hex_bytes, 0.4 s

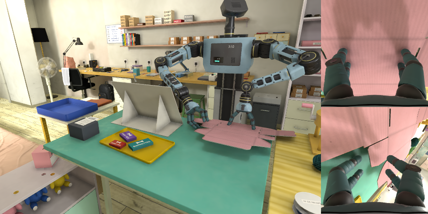R 213 447 1022, 43 66 -62, 62 -71 -33, 54, tips 19 -35 131, 19 35 131, -19 35 131, -19 -36 131. L 454 479 1049, -11 98 -19, 86 0 -52, 112, tips 18 66 131, 19 -67 131, -19 -67 130, -19 66 131. Base. Camera 493, -1 32 95, 100 3 0

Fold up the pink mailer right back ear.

8379E08DD7F686080D83B8008008008008008008008008008008008007F08078067EE8C87FB15D80D7F680080080D80180080C803800800800800800800
